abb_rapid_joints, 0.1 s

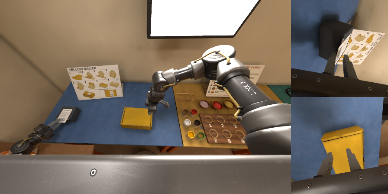R joints 88 7 -118 101 -54 -8 95, 449 -30 158, 1 15 -99, -100 7 0, 36. L joints 7 59 -86 34 69 30 23, 393 647 85, 90 -29 -33, 34 -1 94, 20. Torso joints 895. Base. Head 0 54. Camera 123 0 781, 58 0 -81, 0 -100 0
T_ROB_R: MoveAbsJ [87.6,6.9,-117.8,100.5,-54.3,-8.2,95.5], vmax, fine, tool0;
T_ROB_R: g_MoveTo 36.0;
T_ROB_L: MoveAbsJ [6.9,59.0,-85.7,34.4,69.1,29.8,22.7], vmax, fine, tool0;
T_ROB_L: g_MoveTo 19.5;
Set_torso [895.0];
Set_base [0.0,0.0,0.0];
Set_head [0.1,54.5];

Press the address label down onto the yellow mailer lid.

T_ROB_R: MoveAbsJ [87.6,1.3,-118.1,94.8,-57.7,-5.5,96.7], vmax, fine, tool0;
T_ROB_L: MoveAbsJ [7.2,59.5,-86.5,35.4,69.1,29.1,22.4], vmax, fine, tool0;
T_ROB_L: g_MoveTo 0.0;
Set_base [-0.1,0.0,0.0];
